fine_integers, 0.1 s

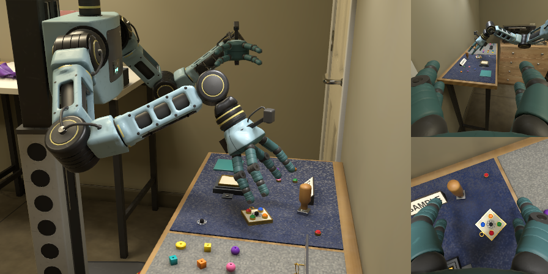R 514 -504 78, 53 -32 -79, -54 -84 -2, 110, tips 19 -63 132, 19 63 132, -19 63 132, -19 -63 131. L 482 89 227, -1 -100 -7, -100 2 -4, 112, tips 19 66 131, 19 -66 131, -19 -66 131, -19 66 131. Camera 389 -1342 467, -1 94 -33, 100 1 0
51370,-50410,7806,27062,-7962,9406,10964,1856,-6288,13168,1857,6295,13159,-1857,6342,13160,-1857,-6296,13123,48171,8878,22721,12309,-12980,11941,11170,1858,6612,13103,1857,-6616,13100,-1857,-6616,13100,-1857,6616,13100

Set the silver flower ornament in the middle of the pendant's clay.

50267,-50784,7494,27147,-8274,9075,8890,1856,-5188,13168,1857,5195,13159,-1857,5242,13160,-1857,-5096,13123,48151,8876,22730,12298,-12979,11952,11170,1858,6612,13103,1857,-6616,13100,-1857,-6616,13100,-1857,6616,13100
